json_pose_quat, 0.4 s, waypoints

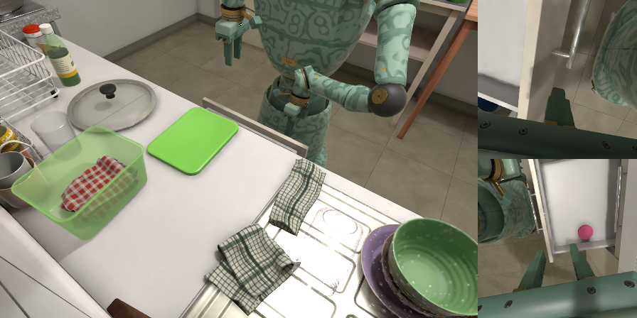R 390 -87 363, 0 0 -100, 100 7 0, 40. L 286 98 78, 27 -1 -96, -96 2 -27, 0. Base. Camera 1052 389 810, -55 -37 -75, -58 82 2
{"right": {"position": [0.390, -0.087, 0.363], "rotation": [0.003, -0.682, -0.732, -0.001], "gripper": 0.040}, "left": {"position": [0.286, 0.098, 0.078], "rotation": [0.095, -0.692, 0.709, -0.100], "gripper": 0.000}, "base": [0.000, 0.000, 0.000]}

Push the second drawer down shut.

{"left": {"position": [0.287, 0.098, 0.070], "rotation": [0.096, -0.692, 0.708, -0.104]}, "base": [0.000, 0.000, 0.001]}
